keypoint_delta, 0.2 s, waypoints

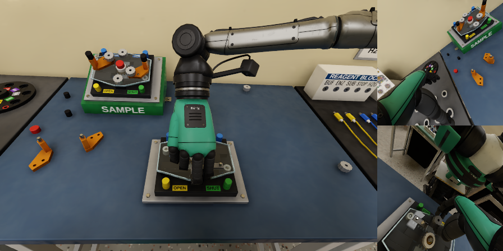R 35 308 208, 0 100 -3, 6 -3 -100, 19, tips 15 30 124, 24 64 125, 6 64 125, -10 40 60, -21 40 54. L -442 227 212, 0 100 0, 10 0 -100, 96, tips 15 12 123, 21 -106 124, 4 -106 125, -13 -107 122, -28 -104 102. Base. Head -16 32. Camera 381, 4 68 73, 100 -5 0

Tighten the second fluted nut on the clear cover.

R503500498509500484482501519t502509498i498494498m500494498r500501499l500501499 L501499500499501501499500500t500500500m500500500 B500500500 E499500
